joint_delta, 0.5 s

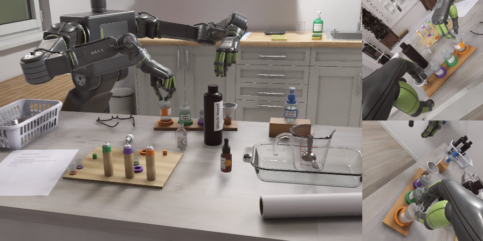R joints 73 57 -68 119 67 -65 28, 473 -159 114, 4 3 -100, 83 56 5, 6, tips 15 35 124, 25 59 126, 6 54 125, -10 43 56, -22 42 51. L joints 79 29 -63 72 104 -69 -40, 578 59 166, 5 -20 -98, -23 95 -21, 46, tips 15 -16 124, 24 -77 125, 6 -77 125, -10 -41 66, -21 -39 60. Torso joints 420. Base. Camera 1357 -1278 512, -56 76 -32, 81 58 -3

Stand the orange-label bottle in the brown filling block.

R490502496501490508501494t503516495i497487495m500496498r500500500l501499501 Lt500499500i500500500m501500500r500500500l500501500 B500500500
